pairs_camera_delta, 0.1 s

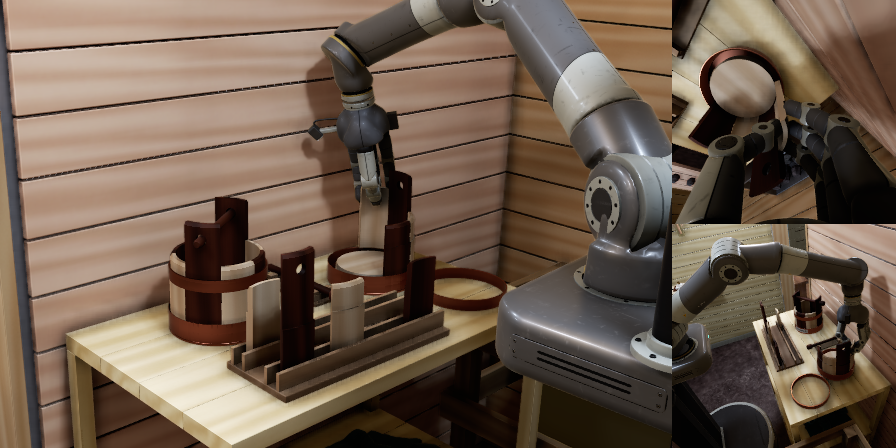R 75 -63 1724, 18 89 42, 9 -44 89, 2, tips 0 -12 175, 30 8 177, 0 13 179, -30 8 177. Base. Camera 630, 2 -95 -31

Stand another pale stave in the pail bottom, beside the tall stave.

position x=+0 y=+3 z=+4 rotation rx=+0.0 ry=+0.0 rz=+0.0 grip=-2 thumb thumb_x=+0 thumb_y=+27 thumb_z=-14 index index_x=+0 index_y=-12 index_z=-6 middle middle_x=+0 middle_y=-20 middle_z=-9 ring ring_x=+0 ring_y=-12 ring_z=-6 | base forward=+0 left=+0 turn_left=+0.0
